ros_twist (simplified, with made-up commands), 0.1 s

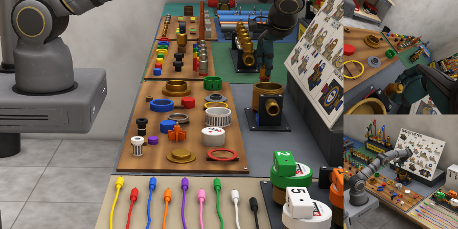R 573 66 924, 0 0 -100, -15 99 0, 21, tips 12 20 105, 20 54 106, 5 54 105. Base. Camera 389 -1261 1264, -3 95 -32, 100 3 0

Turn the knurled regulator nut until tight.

twist: {linear: {x: 0.001, y: 0.008, z: 0.007}, angular: {x: -0.01, y: -0.05, z: -1.67}}
gripper: {position: 0.003}
thumb: {thumb_x: 0.010, thumb_y: 0.071, thumb_z: -0.022}
index: {index_x: -0.011, index_y: -0.030, index_z: -0.011}
middle: {middle_x: 0.002, middle_y: -0.027, middle_z: -0.013}
cmd_vel: {linear: {x: 0.000, y: 0.000}, angular: {z: 0.00}}
